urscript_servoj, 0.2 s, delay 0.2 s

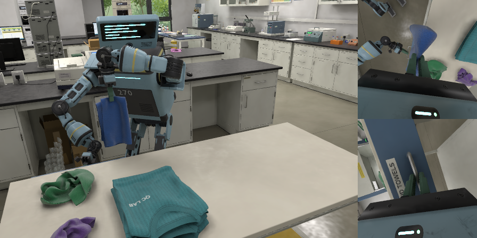R joints 83 27 -118 90 -35 -64 34, 555 -107 691, 93 22 -30, -29 -9 -95, 12. L joints 135 23 -84 92 109 -103 23, 479 77 1112, -1 0 -100, 76 65 0, 8. Torso joints 407. Base. Camera 1608 795 1516, -88 -30 -37, -31 95 -3
servoj([1.4562, 0.4697, -2.0628, 1.5638, -0.6140, -1.1240, 0.5858]) # right
rq_move(228) # right
servoj([2.3649, 0.3942, -1.4613, 1.6102, 1.8966, -1.7941, 0.3998]) # left
rq_move(237) # left
set_torso([0.407])
set_base([0.000, 0.000, 0.0000])

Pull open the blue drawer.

servoj([1.4336, 0.5888, -2.1048, 1.7204, -0.6842, -1.1941, 0.6058]) # right
rq_move(255) # right
servoj([2.3658, 0.3957, -1.4600, 1.6140, 1.8973, -1.7948, 0.3978]) # left
rq_move(243) # left
set_base([0.000, 0.000, 0.0003])
